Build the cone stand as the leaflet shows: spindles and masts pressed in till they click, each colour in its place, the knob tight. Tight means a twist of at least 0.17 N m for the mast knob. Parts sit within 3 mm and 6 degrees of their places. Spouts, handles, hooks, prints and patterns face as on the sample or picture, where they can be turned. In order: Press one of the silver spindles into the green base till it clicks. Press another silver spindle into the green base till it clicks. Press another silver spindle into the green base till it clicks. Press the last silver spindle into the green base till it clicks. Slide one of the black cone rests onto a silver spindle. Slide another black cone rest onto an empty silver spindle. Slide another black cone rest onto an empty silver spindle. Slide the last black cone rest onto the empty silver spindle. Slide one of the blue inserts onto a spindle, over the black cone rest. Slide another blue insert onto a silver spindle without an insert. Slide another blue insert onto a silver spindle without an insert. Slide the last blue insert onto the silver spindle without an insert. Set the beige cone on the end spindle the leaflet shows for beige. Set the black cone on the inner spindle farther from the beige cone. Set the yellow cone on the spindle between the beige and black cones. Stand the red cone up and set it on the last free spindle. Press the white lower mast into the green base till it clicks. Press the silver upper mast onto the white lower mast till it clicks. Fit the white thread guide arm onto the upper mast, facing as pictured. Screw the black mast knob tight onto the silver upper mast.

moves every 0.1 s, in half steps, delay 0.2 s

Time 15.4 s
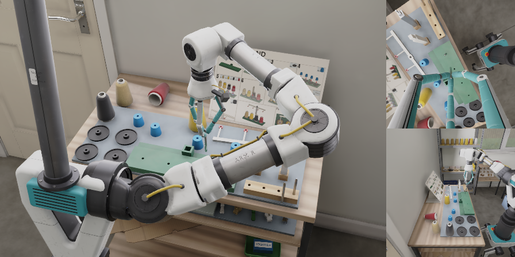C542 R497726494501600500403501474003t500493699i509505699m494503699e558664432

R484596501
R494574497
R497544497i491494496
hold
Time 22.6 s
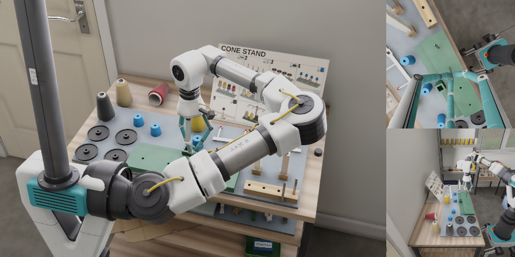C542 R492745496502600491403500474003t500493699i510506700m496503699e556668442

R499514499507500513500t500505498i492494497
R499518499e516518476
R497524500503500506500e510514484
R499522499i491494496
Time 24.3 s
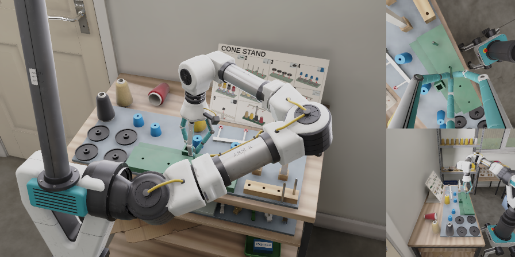C542 R492747496494600495404493474002t500493699i510506699m497502698e559671437

hold
hold
hold
R497500500501500499500
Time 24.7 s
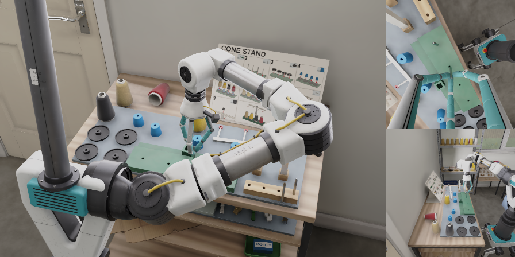C542 R492745496494600495404493474002t500493699i510506699m497502698e558671437

R496504499503500497500i491493497m505498498
R497506497504500496500
R497508497506500494500
hold
hold
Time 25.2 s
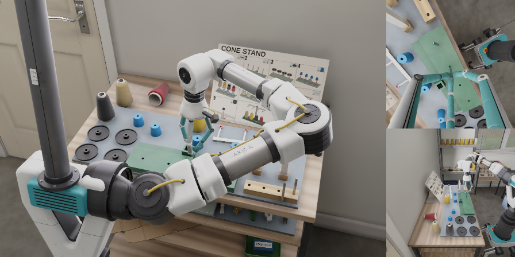C542 R492746496496600496404495474002t500493699i510506699m497502698e558671437

hold
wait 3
R497498497
Rt501506498m504498499
hold
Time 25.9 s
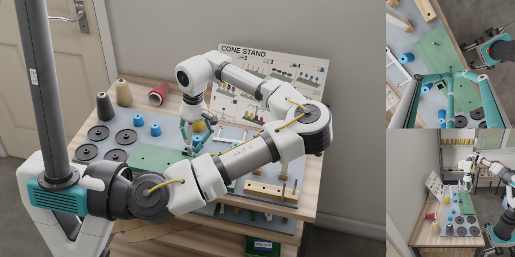C542 R492747496497600498403497474002t500493699i510506699m497502698e558671437

hold
R496500499
hold
R496502499
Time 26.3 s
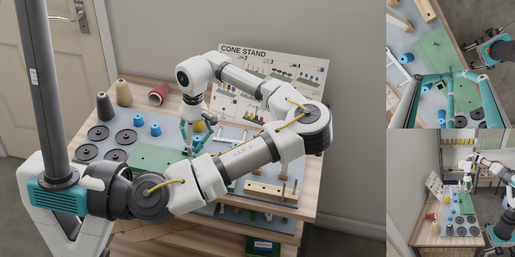C542 R492747496497600498403497474003t500493699i510506699m496503699e558671437

R497502497
R497504497
R497506497
hold
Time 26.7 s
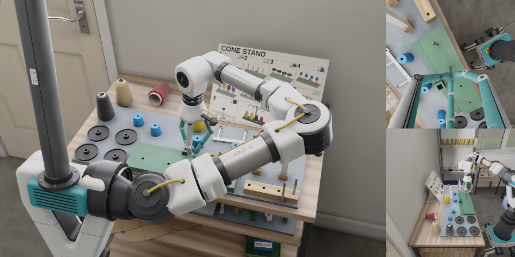C542 R492748496497600498403497474003t500493699i510506699m496503699e558671437

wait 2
R499498499
R497494500
R494494500
hold
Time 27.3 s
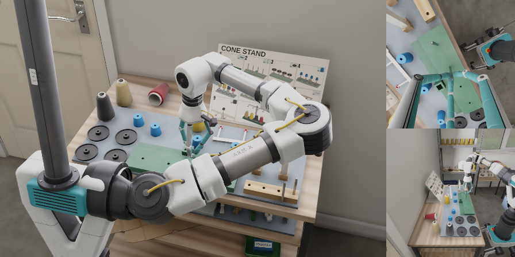C542 R491748496497600498403497474002t500493699i510506699m496503699e558671437

R493498499
hold
R496502499
R497504500
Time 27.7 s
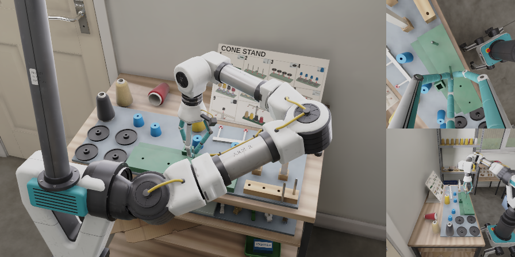C542 R491748496497600498403497474002t500493699i510506699m496503699e558671438

R499504499
hold
hold
hold
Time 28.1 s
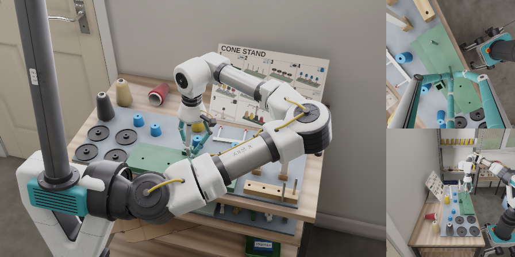C542 R491749496497600498403497474002t500493699i510506699m496503699e558671438

R500506500
R503514500
R503514500
R501510499
hold
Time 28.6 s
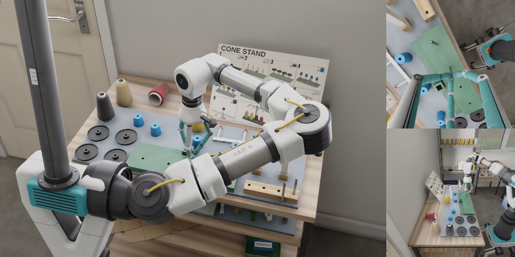C542 R491750496497600498403497474002t500493699i510506699m496503699e558672438

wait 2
Rt500503499i495497498m503499499
Rt500499500i500500501m500500501
R499498496i501500500m499500500
R497492494t500498500i501501500m498501500
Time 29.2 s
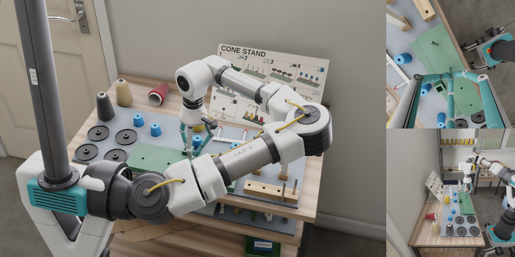C542 R492751496497600498403497474003t500493699i510507700m496503699e559672438

R497478494501500499500t500498500i502501499m498501499
R496464496503500497500t500497500i503501500m497502500e497484492
R497454494504500496500i502501500
R497454494503500494500t500497500i500499500m495503500
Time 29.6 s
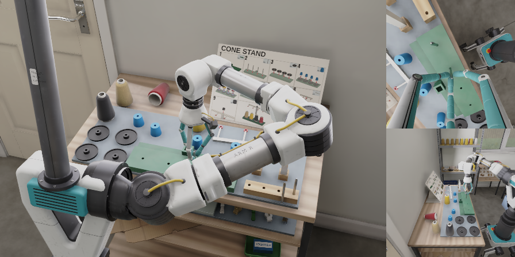C542 R492749495498600498403497474009t500490699i513508699m494504699e559671437

R497466494i499499500m496502500
R497480497
Rt500499501
hold
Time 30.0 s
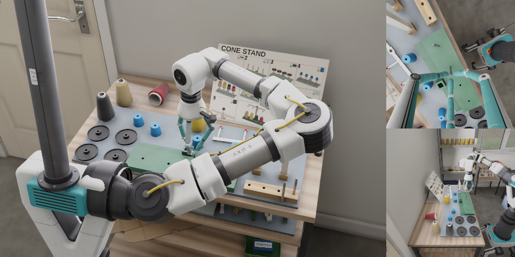C542 R492743495500600500403500474014t500487699i512507699m489506699e558668436

hold
Rm499500501
R497498497t500506500i496498500m503498501
R497500494503500500500
R499500493t500506500i496498500m505497500
R499502493t500506500i496497500m505497500
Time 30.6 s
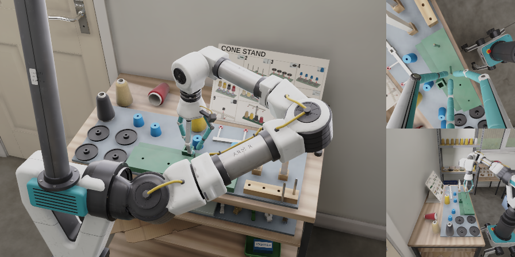C542 R492743495500600499403500474010t500490700i511506700m490506700e558668436

R499506496t500505500i496497500m505497500
R499514499i496497500m505498500
R499518501t500503499i498499499m504498498
R499522501t500507497i494496497m507495496
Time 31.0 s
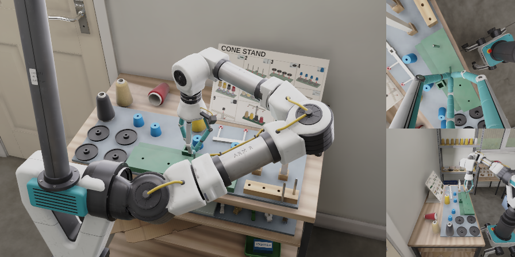C542 R492744494500600501403500474000t500495700i507504700m494504701e558669435

R500526503t500509497i491495496m510493495
R499528501t500508497i490495496
R500526500
R499524499
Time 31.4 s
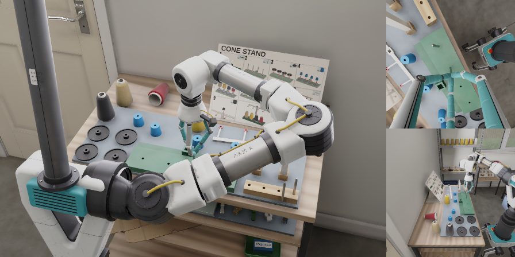C542 R492746495500600501403500474000t500498699i506503699m496503699e559670436

hold
hold
R500504497t500505499i492496498m507495498
R500488497t500502500i497499500m502498500
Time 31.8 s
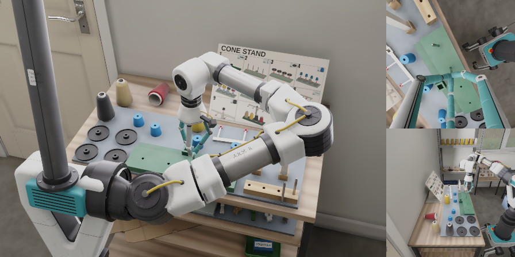C542 R492747495500600501403500474000t500498698i507503699m496503699e559671436

R504474496t500499500i501500500m499500500
R511462492t500499500i501501500m499501500e501488479
R533454482500494500500t500498499i502501499m499501499
R557456469500488500500t500491500i506504500m494503500
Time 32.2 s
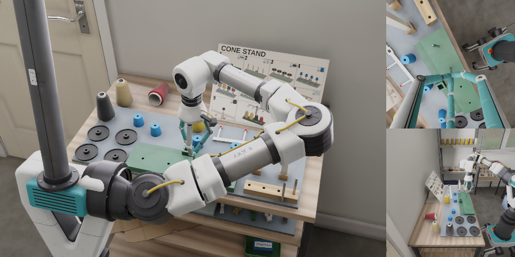C542 R493745495500600500403500474000t500497699i507503699m495504700e559670435

R579468458500476500500t500485500i511506500m490505500
R598482451499466499500t500486501m490505500
R608492446499460499500i504503500
R615498442499460499500m497501500
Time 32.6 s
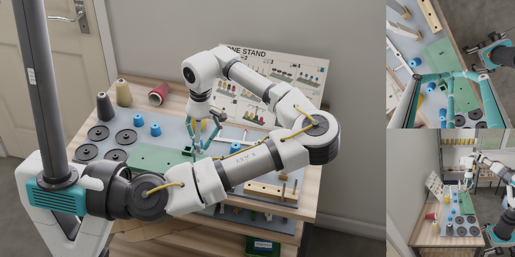C542 R502739490499600501406500467019t500485699i515508699m487508699e563673422

R620502439500460497500
R622504438500462497500
R623504436500462497500
R622504438499462499500
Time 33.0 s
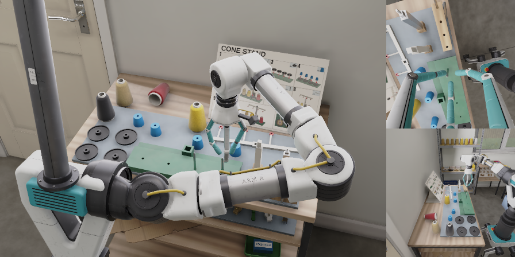C542 R521739481499600501416500447027t500480699i517510699m483510699e565684403

R619506438499458499500
R615506442499458499500e485556419
R603508448499460499500e483550432
R591510455500468497500e484546445
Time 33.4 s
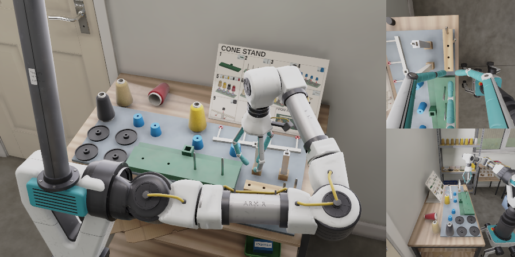C542 R541740472499600501429500430027t500480699i517510699m483510699e564694388

R569512465500478497500e487536462
R550516473
R527512484
hold
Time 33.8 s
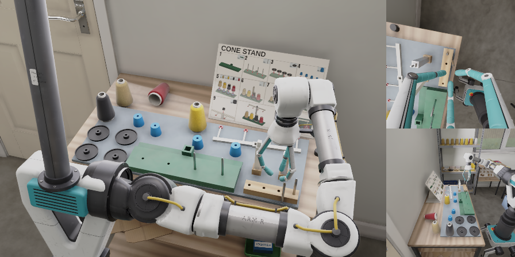C542 R555742465500600501442500419027t500480699i517510699m483510699e562700380

hold
hold
hold
R497514497t500505500i497498500m504498500
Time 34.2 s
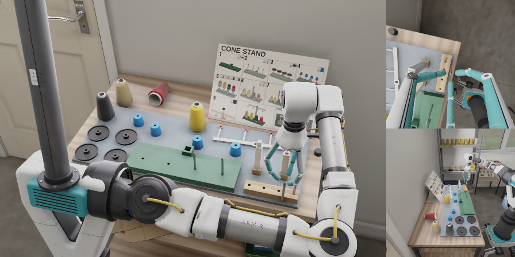C542 R558743463500600500443500418027t500480699i517510699m483510699e562701379

R497530497
R497544497t500505500i497498500m504498500
R499544499t500505500i497498500m504498500
R497532500t500505500i497498500m504498500
R497516500500500500500t500505500i497498500m504498500
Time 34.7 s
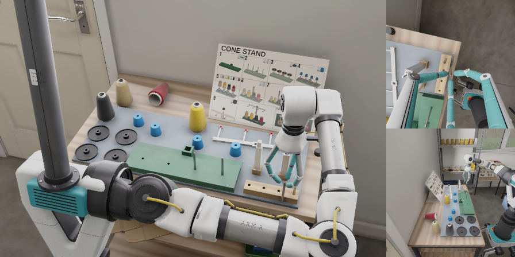C542 R558748463500600500443500418017t500486699i514508699m487508699e561702378

Rt500505500i497498500m504498500
Rt500505500i497498500m504498500
Rt500505500i497498500m504497500
Rt500499500i496498500m499500500
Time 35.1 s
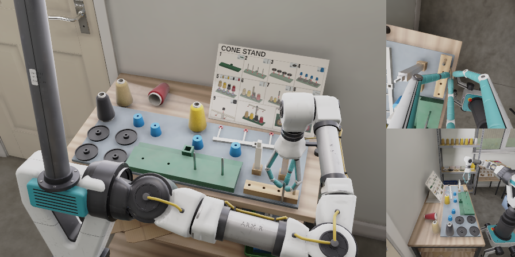C542 R558752463500600500443500418007t500493699i510506699m492505699e561702377

Rt500503498i496498498m504497498
R497496497t500507497i492495497m509494496
R497480497t500506498i496498498m507496497
R494458500
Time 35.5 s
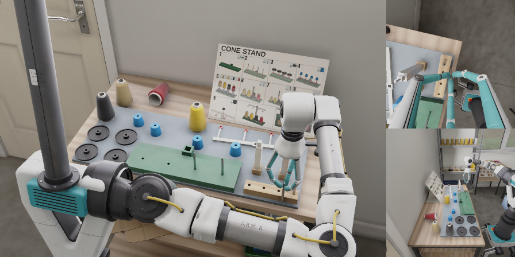C542 R558752463500600500443500418005t500493699i509505699m492505699e561702377

R483428506
R465406516t500504499i495497498
R432406528
R402418541
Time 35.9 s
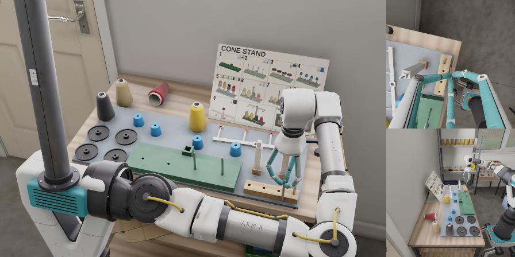C542 R557745464500600500443500418004t500494699i509505699m493505699e562700380

R378440551
R367456554
R361468556
R360470558e500426596
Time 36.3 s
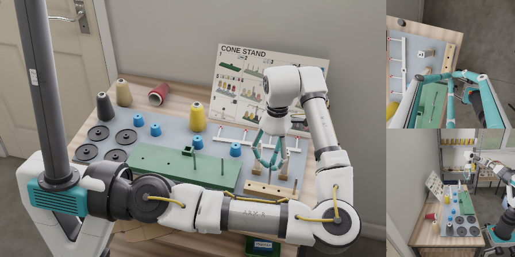C542 R542733470501600500443501418004t500494699i509505699m493505699e565690392

R360472558
R360472558
R361474556t500505498i494497497
R361474556e470428617
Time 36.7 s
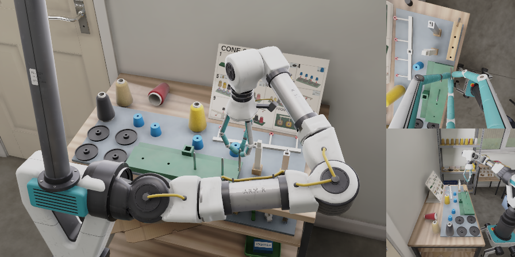C542 R520728480501600500443500418004t500494699i509505699m493505699e564677410

R360474558i494497498m506496498e460426619
R360474558t500504499i495497499m506497498e449424619
R360476558
R361486556i495497498
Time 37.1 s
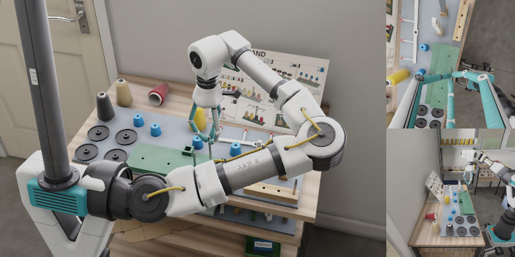C542 R498724489501600500443500418004t500495699i509505699m493505699e558664430

R371516552
R388548547
R424584531e466514574
R459604516t500505498i493497497m507495497e490532544
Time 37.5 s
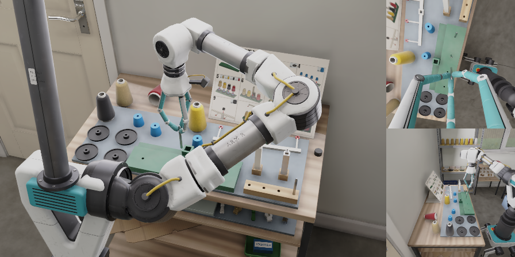C542 R477724499501600499443500418004t500494699i509505699m493505699e547656450

R486600503i492496497m508495497e506536520
R497578497t500506498
R497546497t500505498i493496497
Rt500503499i495497498m506496498
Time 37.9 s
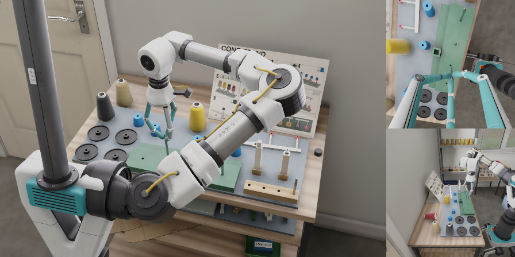C542 R470739502500600499443500418003t500495699i509505699m493505699e546660456

hold
hold
Ri495498498
hold
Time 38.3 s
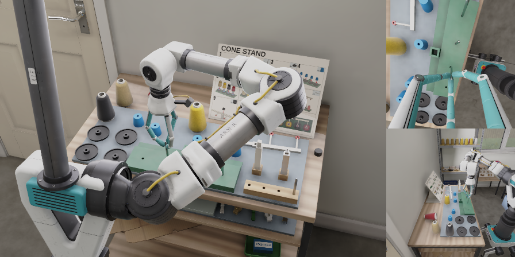C542 R470744502500600500443500418004t500494699i509505699m493505699e546661457

R500500500501500501500
R501504501501500504500
R503506503503500506500
R501510501
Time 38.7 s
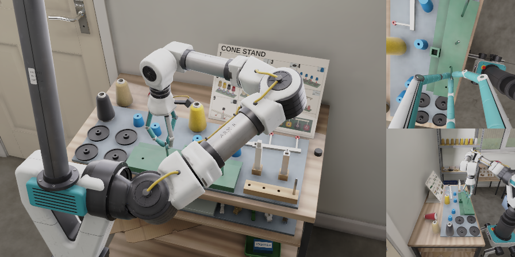C542 R470744502500600500443500418004t500494699i509505699m493505699e546662456

R499510501
R496512499
R496512499
R497514497
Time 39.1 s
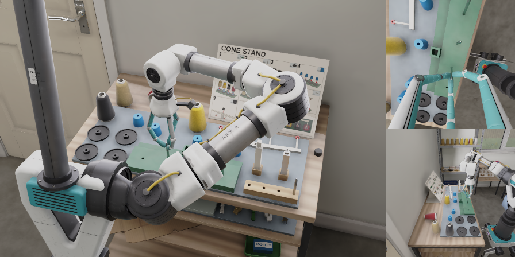C542 R471746502497600501443499418004t500494699i509505699m493505699e548664455

R499512499
R499510499
hold
hold
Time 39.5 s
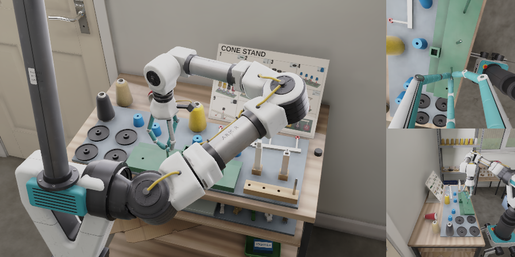C542 R470748502497600501443499418004t500494699i509505699m493505699e548665456

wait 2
R497500500t500503499i497498499m504498498
Rt500501500i499500500m501500500
R497498500t500499500i501500500m499500500
R497490497t500498500i501501500m499500500
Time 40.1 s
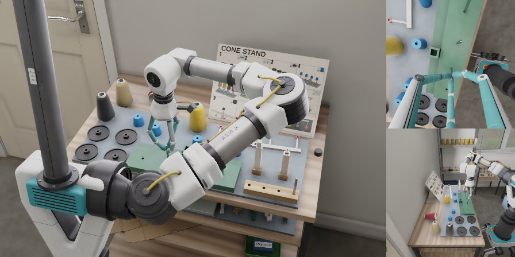C542 R470749502497600501443499418004t500494699i509505699m493505699e548665456

R496472496499500496500t500497500i502501500m498501500
R494454494497500494500t500497500i502501500m498501500
R494458494t500495500i503502500m497502500
R496472496i501501500
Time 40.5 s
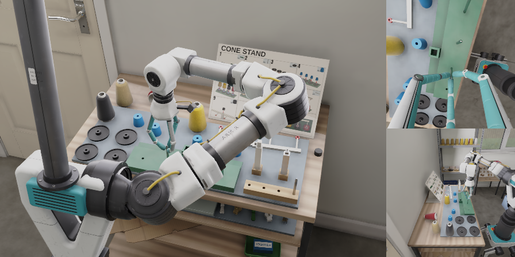C542 R470747502498600501443499418009t500491699i511506699m491506700e547663456

Rt500497500
Ri499499500m499500500
Rt500499500
hold
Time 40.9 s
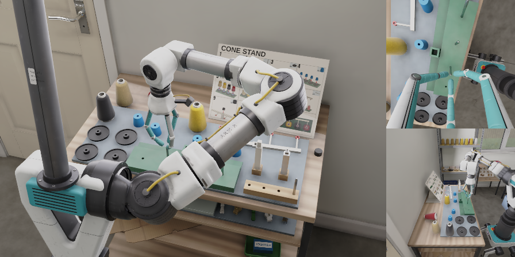C542 R470743501500600500443500418015t500487699i512507699m488507700e546662456

R497498500t500505500i497498501m504497500
R497500500501500499500t500505500
R497502500t500505500i496498500m505497500
R497504500t500505500i495497500m505497500
R499506499t500505500i495497500m505497500
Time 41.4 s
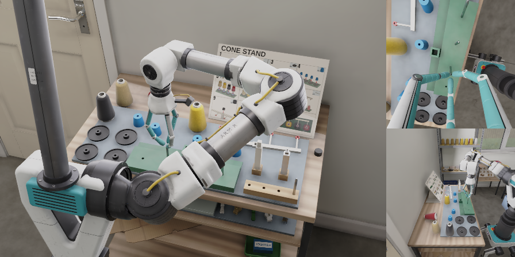C542 R470743502500600500443500418006t500491699i509505700m492504700e546662456

R499512499t500505500i496498500m504498500
R497518497t500504499i496498498m505497498
R499524499t500506498i493496497m507496497
R499526499t500507497i490494496m510494496
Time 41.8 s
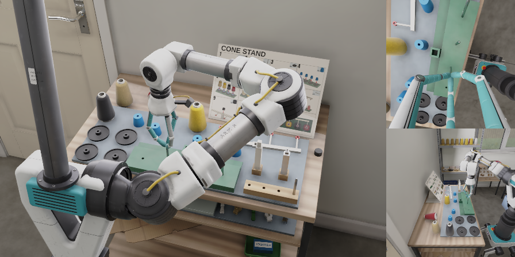C542 R470744502500600500443500418000t500496700i505503700m496503700e546662457

R500528500
R499524499
R499524499
hold
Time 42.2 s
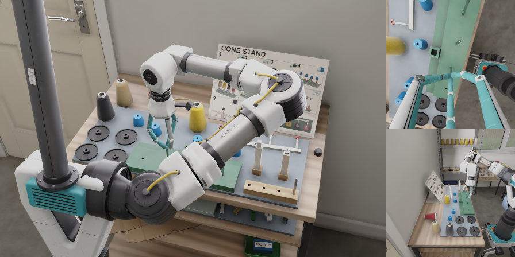C542 R470746502500600501443501418000t500496699i506503699m496502699e546664457

hold
hold
R501504499t500503499i495497498m505498498
R501486499t500499500i500500501m500500501e500490492
R506472497i501500500m499500500
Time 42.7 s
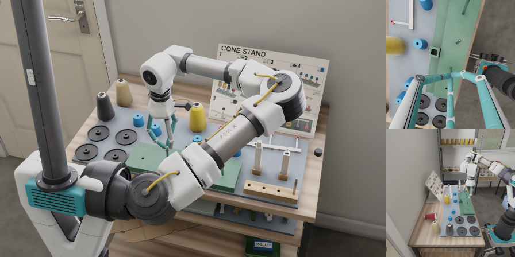C542 R470747502500600501443501418000t500496699i506503699m496502699e546664457

R514460492t500498500i502501500m499501500
R540452480t500498500m498501499
R569452470t500492500i506504500m493504500
R599466460t500487500i510507500m489507500
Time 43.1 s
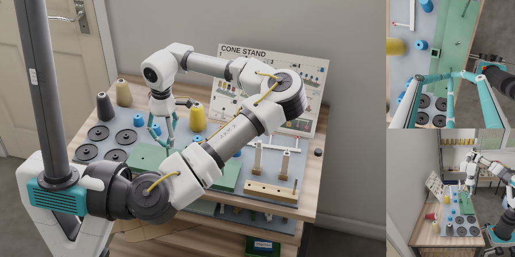C542 R472743501500600500443500418001t500494699i508503699m495503699e548662454

R617480453i508506500e564538380
R626492451e561546371
R630498449499500499500m498501500
R629502451
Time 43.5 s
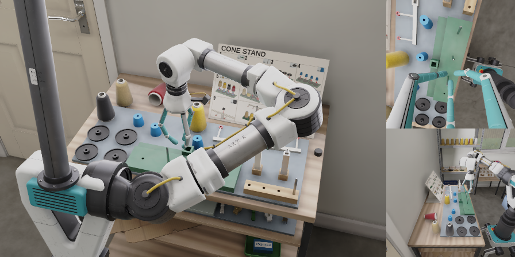C542 R487738496500600501443500418025t500481699i517510699m484509699e557666436

R629504451
R629504451
R630502449
R632502451
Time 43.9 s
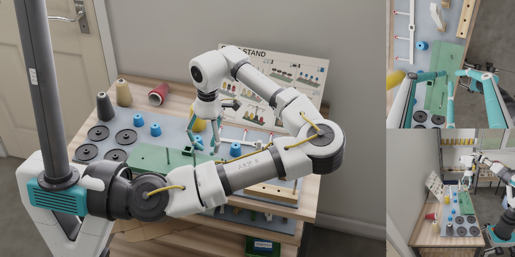C542 R509738488499600500443500418026t500481699i517510699m483510699e564677416

R630502449
R630504449
R630504449
R629504451
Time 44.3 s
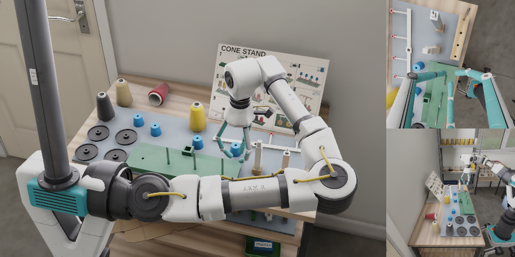C542 R530739480499600501443500418026t500481699i517510699m483510699e565687399

R629504451
R623506453
R613508455
R589512465
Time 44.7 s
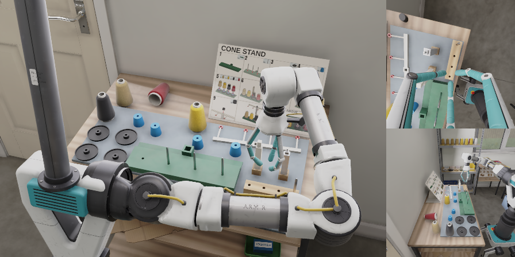C542 R551740473499600500443500418026t500481699i517510699m483510699e564695387

R562514475e492522477
R534512486
hold
R503500497
